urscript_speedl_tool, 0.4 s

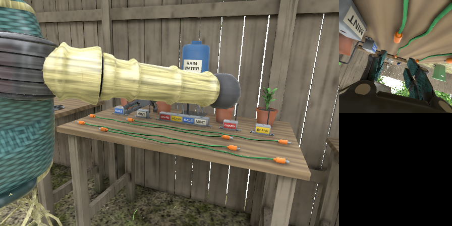R -208 293 1215, -81 48 34, -38 2 -92, 55. Camera 377, 1 25 97, 100 -3 0

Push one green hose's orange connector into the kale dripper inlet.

speedl(in_tool([0.038, -0.005, 0.021, -0.05, 0.02, 0.01]), a=5)
rq_move(130)
